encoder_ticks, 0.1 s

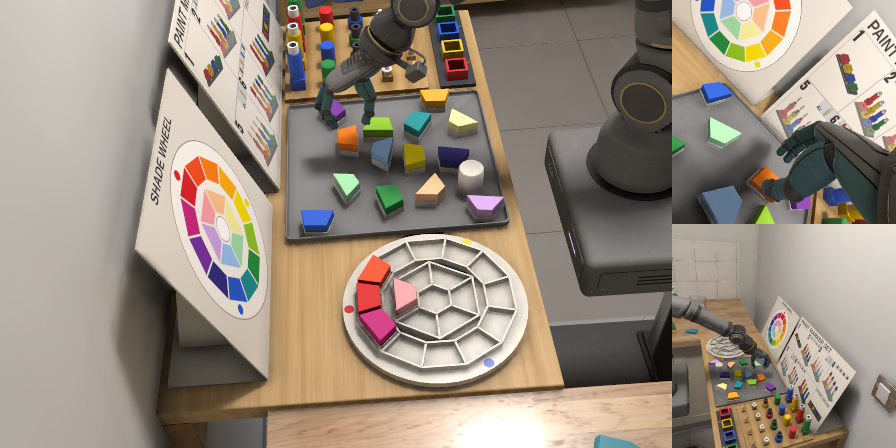R joints 40 4 31 118 12 23 -20, 493 -44 79, 0 1 -100, 100 1 0, 35, tips 13 16 105, 18 63 106, 3 63 105. Torso joints 538. Base. Camera 468 880 865, 5 -67 -74, -100 2 -8
2505,2093,2398,3386,2179,2312,1826,35,13,16,105,18,63,106,3,63,105,538,0,0,2048

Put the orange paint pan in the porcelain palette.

2519,2132,2389,3377,2185,2289,1785,35,13,16,105,18,63,106,3,62,105,538,0,0,2048
